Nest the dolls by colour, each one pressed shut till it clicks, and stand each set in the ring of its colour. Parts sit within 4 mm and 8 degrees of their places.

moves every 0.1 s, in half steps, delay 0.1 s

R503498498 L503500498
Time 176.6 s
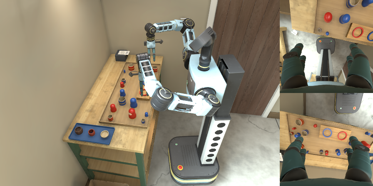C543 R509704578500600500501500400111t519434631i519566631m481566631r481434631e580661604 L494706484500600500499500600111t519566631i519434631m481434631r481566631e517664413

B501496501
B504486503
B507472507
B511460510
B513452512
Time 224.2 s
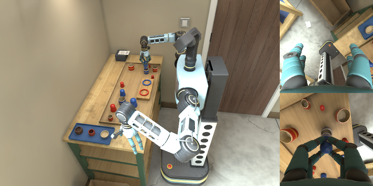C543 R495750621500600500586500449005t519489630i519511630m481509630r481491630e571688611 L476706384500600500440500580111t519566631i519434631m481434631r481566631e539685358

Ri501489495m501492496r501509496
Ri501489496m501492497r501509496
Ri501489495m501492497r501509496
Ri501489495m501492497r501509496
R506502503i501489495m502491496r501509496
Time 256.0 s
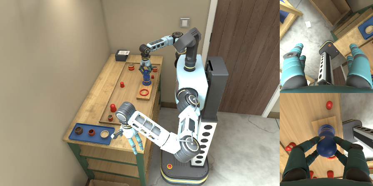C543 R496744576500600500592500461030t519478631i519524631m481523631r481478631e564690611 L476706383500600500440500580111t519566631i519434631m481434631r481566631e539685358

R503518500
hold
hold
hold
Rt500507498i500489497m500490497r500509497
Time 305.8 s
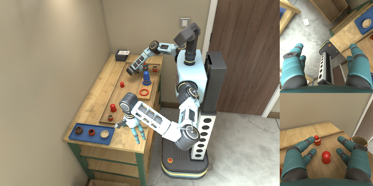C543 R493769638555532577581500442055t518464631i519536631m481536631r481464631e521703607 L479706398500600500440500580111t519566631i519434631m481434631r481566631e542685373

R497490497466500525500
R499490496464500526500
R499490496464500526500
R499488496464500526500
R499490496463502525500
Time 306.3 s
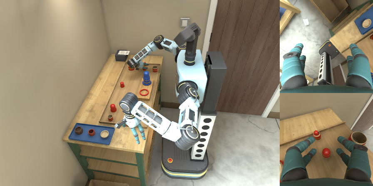C543 R492767637546560565582500442055t518464631i519536631m481536631r481464631e531696616 L479706398500600500440500580111t519566631i519434631m481434631r481566631e542685373

R499490496463502525500
R500490497463500525500
R499490499464500526500
R499492499464500526500
R500496497464500526500
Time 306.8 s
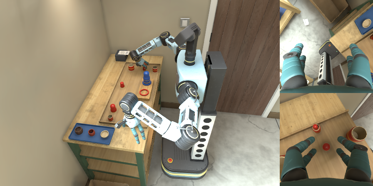C543 R491766635534581547581500442055t518464631i519536631m481536631r481464631e543693622 L479706398500600500440500580111t519566631i519434631m481434631r481566631e542685373

R500496497464500526500
R499496496464500526500
R500498497464500526500
R500498497464500526500
R500498497467500523500
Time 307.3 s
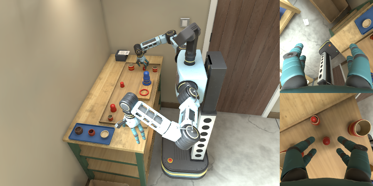C543 R490766634515597521582500442055t518464631i519536631m481536631r481464631e555692625 L479706398500600500440500580111t519566631i519434631m481434631r481566631e542685373

R500498497473500521500
R501498499479500515500
R501500499486500511500
hold
hold
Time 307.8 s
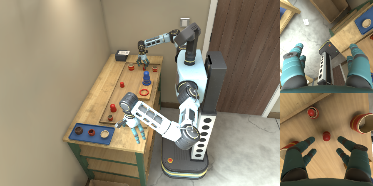C543 R489766633501600502582500442055t518464631i519536631m481536631r481464631e562691626 L479706398500600500440500580111t519566631i519434631m481434631r481566631e542685373

hold
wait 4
R499510496t500509500i500490500m500490500r500510500
R497522491t500512500i500488500m500488500r500512500
R496534490t500512500i500488500m500488500r500512500
R497536491t500513500i500487500m500487500r500512500
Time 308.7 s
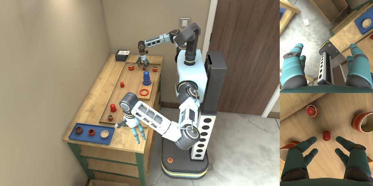C543 R489767633500600500581500442042t518471632i519529631m481530632r481470631e562692626 L479706398500600500440500580111t519566631i519434631m481434631r481566631e542685373

R500530494t500512500i500488500m500487500r500512500
R501518499t500504499i500495499m500495499r500505499
Rt500506498i500490497m500490497r500509497
Rt500506497i500489496m500491496r500508497
Rt500508498r500508498
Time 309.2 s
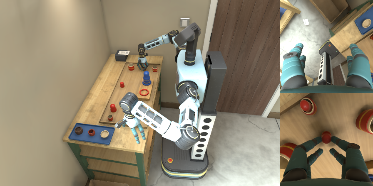C543 R488773632500600501582500442019t518482631i519518631m481515631r481484630e560692626 L479706398500600500440500580111t519566631i519434631m481434631r481566631e542685373

hold
R501500499i500489496r500503499
hold
R501496499
R503490500
R503478500
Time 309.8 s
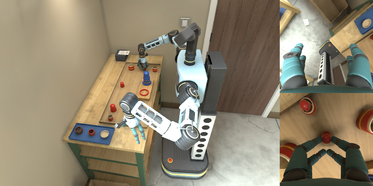C543 R488773631500600501582500442018t518483631i519518631m481508628r481492628e560692626 L479706398500600500440500580111t519566631i519434631m481434631r481566631e542685373

R501464501
R503448506
R503436517
R505436540499500499500
R506444561
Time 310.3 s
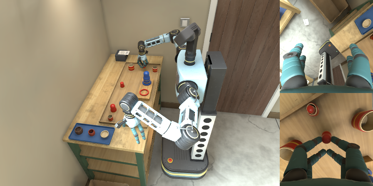C543 R488765633500600500582501442018t518483631i519518631m481508628r481492628e563691626 L479706398500600500440500580111t519566631i519434631m481434631r481566631e542685373

R507466574
R506486572
R506506555
R504514535
R503514517
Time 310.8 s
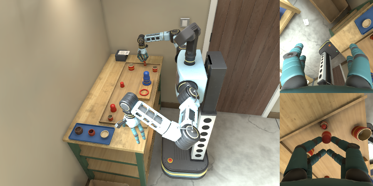C543 R489758646500600499582499442018t518483631i519518631m481508628r481492628e562691626 L479706398500600500440500580111t519566631i519434631m481434631r481566631e542685373

hold
hold
R501500499
hold
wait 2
R506502506t500509497i500486495m500497499r500503499
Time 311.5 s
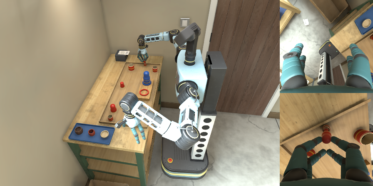C543 R489760649500600500582500442018t518483631i519518631m481508628r481492628e561691626 L479706398500600500440500580111t519566631i519434631m481434631r481566631e542685373

R510506510t500514494i500478491m500489495r500510495
R511512512t500518492i500473487m500484492r500516492
R508516509i500472487m500485492r500515492
R506522506501500501500t500518492i500471486m500485492r500515492
R504528501
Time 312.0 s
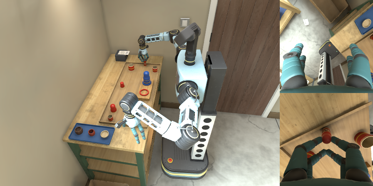C543 R490762651500600500581500442017t518484630i519517631m481505627r481494627e561691626 L479706398500600500440500580111t519566631i519434631m481434631r481566631e542685373

R503526500
R501522499
R501522499
R501522499
hold
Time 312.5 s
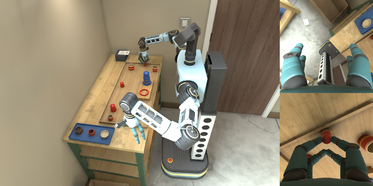C543 R490768651500600500582500442016t518485630i519518631m481505627r481494627e560692626 L479706398500600500440500580111t519566631i519434631m481434631r481566631e542685373

R503514500
R501512501
hold
hold
R503498500t500515494i500473487m500487493r500513493
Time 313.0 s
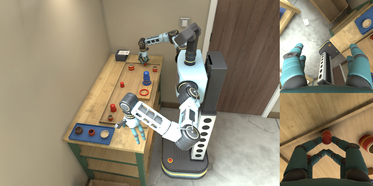C543 R490768651500600501581501442016t518485630i519518631m481505627r481494627e560692626 L479706398500600500440500580111t519566631i519434631m481434631r481566631e542685373

R503486500t500513496i500477490m500491496r500509496
R500470494t500511497i500480492m500494497r500506497
R496456487t501510497i500482493m500496498r500505498
R484446463500498500500t501510497i500484494m500497499r500503499
R471446439t500509497m500498499r500502499
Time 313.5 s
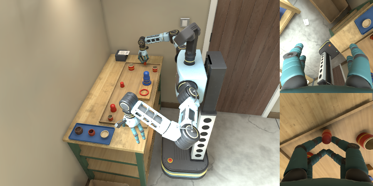C543 R490764650500600501582501442017t519484631i519518631m481506627r481494628e561692626 L479706398500600500440500580111t519566631i519434631m481434631r481566631e542685373

R455452410500496500500i500485495r500502499
R447460393500494500500t500508497i500486495m500499499r500501499e463488497 Le500500500
R441468382499492499500
R440472377499492499500m500499500
R439478376497494500500t500507498i500487496r500501500
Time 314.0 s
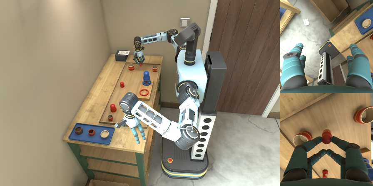C543 R479754629500600501584501445018t519484631i519518631m481507627r481493628e556690625 L479706398500600500440500580111t519566631i519434631m481434631r481566631e542685373

R439482376499494501500m500499500
R439484376499494501500
R439482376499492501500
R441484376499492501500e417490463
R440482377499492501500e412486455
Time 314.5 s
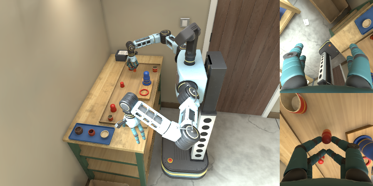C543 R465751602500600501586500450018t519483631i519518631m481507628r481492628e541689621 L479706398500600500440500580111t519566631i519434631m481434631r481566631e542685373

R440482377499494501500
R439482376500494500500
R439484376499494501500
R439484376499492501500
R440484377499492501500
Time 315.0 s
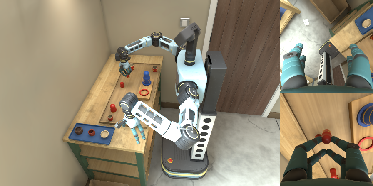C543 R451747575500600501589500454018t519483631i519518631m481507628r481492628e522686609 L479706398500600500440500580111t519566631i519434631m481434631r481566631e542685373

R440482377499492501500
R440484377499494501500
R441484379499494501500
R445484389499494501500
R454486403499494501500
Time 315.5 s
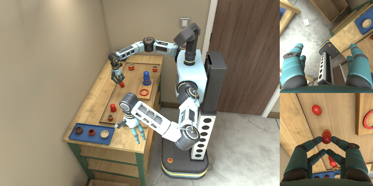C543 R439744551501600500591499458018t519483631i519518631m481507628r481492628e506686588 L479706398500600500440500580111t519566631i519434631m481434631r481566631e542685373

R465490426
R475492449500496503500
R485494473
hold
R500498500
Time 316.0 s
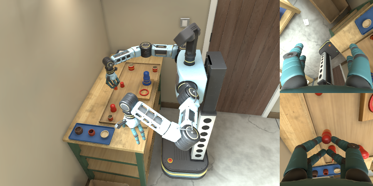C543 R431742535501600500592500461018t519483631i519518631m481507628r481492628e499686570 L479706398500600500440500580111t519566631i519434631m481434631r481566631e542685373

Ri501487496
Ri501487496
Ri501487496
Ri501487495
R504500504i501487495
Ri501487495
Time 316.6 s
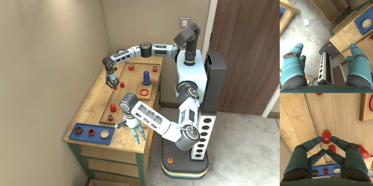C543 R431742534500600500592500462018t519483631i519518632m481507628r481492628e499686569 L479706398500600500440500580111t519566631i519434631m481434631r481566631e542685373

Ri502487495
Ri502487496
Ri502487496
Ri502487496
Ri502487495
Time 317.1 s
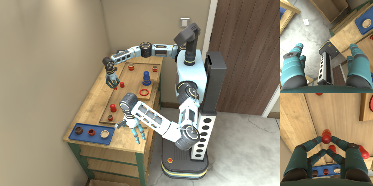C543 R431742535500600500592500462018t519483631i519518632m481507628r481492628e499686570 L479706398500600500440500580111t519566631i519434631m481434631r481566631e542685373

Ri502487495 B500503502
Ri502487495 B501513509
Ri502487495 B501527519
Ri502487495 B502541528
Ri502487495 B502549534
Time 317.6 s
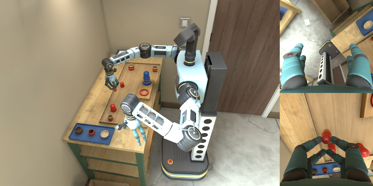C543 R429742528500600499593500464018t519483631i519517632m481507628r481492628e497686563 L481705393500600499438501578111t519566631i519434631m481434631r481566631e545685367

Ri502487495 B502552536
R503498500i502487495 B501550535
Ri502487495 B501544530
Ri502487495 B501532523
Ri502487495 B501518513
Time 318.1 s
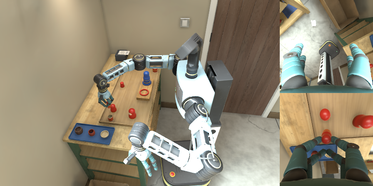C543 R424742482500600500597500475018t519483631i519517632m481507628r481492628e487686528 L492707353500600501429500570111t519566631i519434631m481434631r481566631e558685339

Ri502487495
Ri502487495
Ri502487495
Ri502487495
Ri503487495
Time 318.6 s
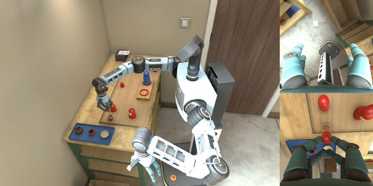C543 R424742476500600500597500477018t519483631i519517632m481507628r481492628e486686521 L494706349500600500427500569111t519566631i519434631m481434631r481566631e561685334

Ri503487495
Ri503487495
Ri503487495
Ri503487495
Ri503487495
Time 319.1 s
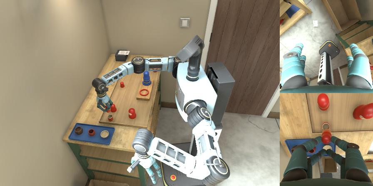C543 R424742475500600500597500478018t519483631i519517632m481507628r481492628e486686521 L494706348500600500427500569111t519566631i519434631m481434631r481566631e561685334

Ri503487495
Ri503487495
Ri503487495
R503510501i503487495
R502526499i503487495
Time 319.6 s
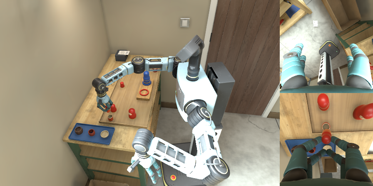C543 R424742475500600500597500478018t519483631i519517632m481507628r481492628e486686521 L494706348500600500427500569111t519566631i519434631m481434631r481566631e561685334

R502546496i503487495
R502558496i503487495
R503556501i503487495
R502542503i503487495
R502526503i503487495
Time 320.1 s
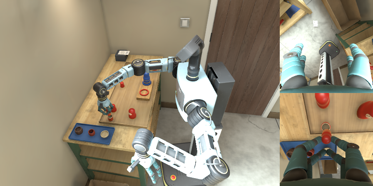C543 R424751474500600500597500478018t519483631i519517632m481507628r481492628e486690519 L494706348500600500427500569111t519566631i519434631m481434631r481566631e561685334

Ri503487495
R504504502i503487495
Ri503487495
Ri503487495
Ri503487495
Ri503487495
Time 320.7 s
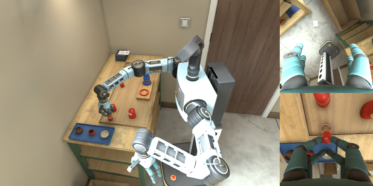C543 R424755474500600500597500478018t519483631i519517632m481507628r481492628e486692519 L494706348500600500427500569111t519566631i519434631m481434631r481566631e561685334

Ri503487495
Ri503487495
Ri503487495
Ri503487495
Ri503487495
R503502508i503487495
R503504515501500502500i503487495
R502508518i503487495
R501510516i503487495
R502516511i503487495
R502522506501500502500i504487495
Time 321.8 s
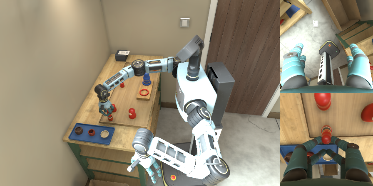C543 R424756476499600501597501478018t519483631i519517632m481507628r481492628e486692521 L494706348500600500427500569111t519566631i519434631m481434631r481566631e561685334

R502528503i504487495
R502532503i504487495
R502534503i504487495
R504534502i504487495
R504528502i504487495
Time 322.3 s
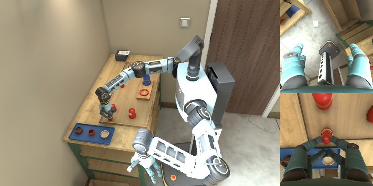C543 R424763477499600501597501478018t519483631i519517632m481507628r481492628e486695521 L494706348500600500427500569111t519566631i519434631m481434631r481566631e561685334

R503520501i504487495
Ri504487495
Ri504487495
Ri504487495
Ri504487495
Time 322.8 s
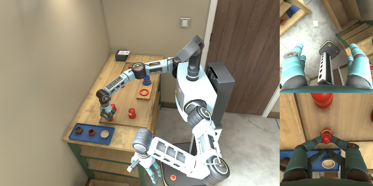C543 R424767477499600501597501478018t519483631i519517632m481507628r481492628e486697520 L494706348500600500427500569111t519566631i519434631m481434631r481566631e561685334

Ri504487495
Rt499506498i503489496r500501500
Rt500503500i501495499m500499500
Rt500499500i500501500m500501500r500499500
Rt501497500i500503500m500503500r500497500
Rt500495499i500505499m500505500r500495500
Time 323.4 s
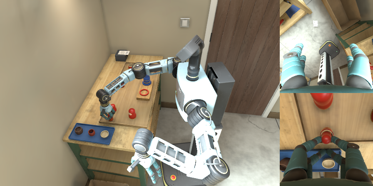C543 R424767477499600501597502478021t518482632i519519632m481507628r481492628e486697520 L494706348500600500427500569111t519566631i519434631m481434631r481566631e561685334

Rt500490499i500509499m500514501r500487501
Rt500494499i500506499m500515502r500486502
Rt500497500i500504500m500513502r500488502
Ri500501500
Rm500504501r500496501
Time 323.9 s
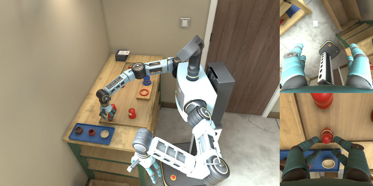C543 R424767477499600501597501478036t519474631i519526631m481523630r481477630e486697520 L494706348500600500427500569111t519566631i519434631m481434631r481566631e561685334

R502496503
R502492503
R502484503
R504472502
R505458507
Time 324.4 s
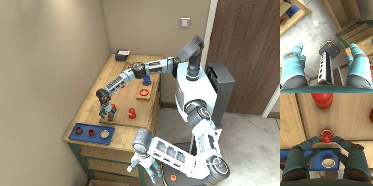C543 R424765477499600501597502478036t519474631i519526631m481525631r481475631e486697520 L494706348500600500427500569111t519566631i519434631m481434631r481566631e561685334

R506444523
R510434546
R515440579
R521454609
R523474630499500498500
